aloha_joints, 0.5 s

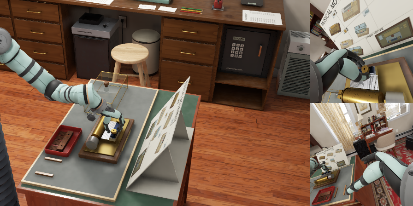R joints 18 71 -14 132 -109 38 -115, 411 -136 1079, -5 91 -41, 99 0 -10, 81, tips 13 -10 103, 18 89 104, 3 90 105. L joints 30 29 -2 99 44 -129 104, 520 399 904, 1 -2 -100, -58 -82 1, 27, tips 13 -19 104, 18 -59 105, 4 -59 105. Torso joints 274. Base. Camera 1328 -485 1894, -46 67 -58, 81 59 4
[0.517, 0.513, -0.040, 1.727, 0.772, -2.247, 1.822, 0.34, 0.013, -0.019, 0.104, 0.018, -0.059, 0.105, 0.004, -0.059, 0.105, 0.311, 1.248, -0.244, 2.299, -1.911, 0.666, -2.004, 1.00, 0.013, -0.010, 0.103, 0.018, 0.089, 0.104, 0.003, 0.090, 0.105, 0.274, 0.000, 0.000, 0.000]

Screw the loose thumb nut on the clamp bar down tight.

[0.851, 0.089, 0.409, 1.267, 0.295, -2.715, 2.630, 0.34, 0.013, -0.019, 0.104, 0.018, -0.059, 0.105, 0.004, -0.060, 0.105, 0.313, 1.246, -0.246, 2.301, -1.917, 0.668, -2.000, 1.00, 0.013, -0.010, 0.103, 0.018, 0.089, 0.104, 0.003, 0.090, 0.105, 0.274, 0.000, 0.000, 0.000]
